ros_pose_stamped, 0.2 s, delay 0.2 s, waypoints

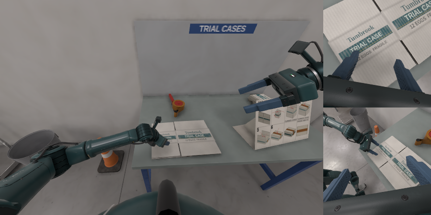R 418 -255 415, 26 73 -64, 93 -36 -2, 110. L 490 16 79, 44 -35 -83, -62 -79 0, 70. Base. Camera 116 5 607, 79 3 -62, 4 -100 0
right_pose: {position: {x: 0.4181, y: -0.2547, z: 0.4153}, orientation: {x: -0.749, y: -0.507, z: -0.346, w: 0.250}}
right_gripper: {position: 0.1100}
left_pose: {position: {x: 0.4900, y: 0.0155, z: 0.0789}, orientation: {x: 0.904, y: -0.311, z: 0.278, w: 0.098}}
left_gripper: {position: 0.0700}
base: {forward: 0.0000, left: 0.0000, turn_left: 0.000}

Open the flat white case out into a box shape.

right_pose: {position: {x: 0.4178, y: -0.2555, z: 0.4143}, orientation: {x: -0.749, y: -0.507, z: -0.346, w: 0.250}}
left_pose: {position: {x: 0.4902, y: 0.0151, z: 0.0788}, orientation: {x: 0.905, y: -0.306, z: 0.280, w: 0.098}}
base: {forward: -0.0027, left: 0.0096, turn_left: -0.001}
